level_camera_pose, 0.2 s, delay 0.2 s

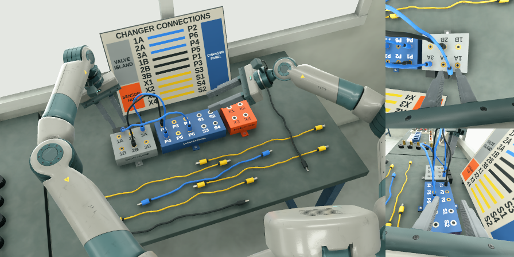R 30 927 817, -88 47 -6, -7 0 100, 50. L -285 957 764, 26 96 -13, -87 17 -46, 28. Base. Camera 1053, -3 80 60, 100 4 0
R507732454412547494493500600050 L429739441526596487413517454028 B500500500

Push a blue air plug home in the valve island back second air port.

L431747440526596488413517454028
